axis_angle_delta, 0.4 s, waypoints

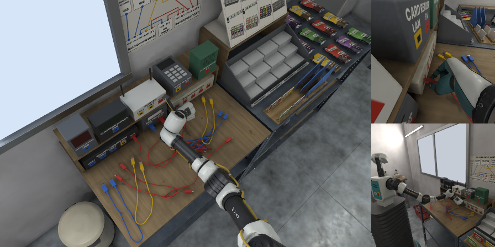R 463 -736 867, 45 -33 -83, -59 -81 1, 0, tips 13 36 124, 16 57 126, 7 45 63, -10 43 56, -22 41 51. Base. Camera 228 -53 1967, 14 -49 -86, -93 -36 5

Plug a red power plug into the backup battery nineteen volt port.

position: 0.8 -0.1 0.0; rotation: -0.29 -0.83 0.48 0.5; gripper: 0.0; thumb: 0.8 3.3 -1.6; index: 0.8 -3.5 -2.0; middle: 0.0 0.0 0.0; ring: 0.0 0.0 0.0; little: 0.0 0.0 0.0
base: 0.0 0.0 0.0
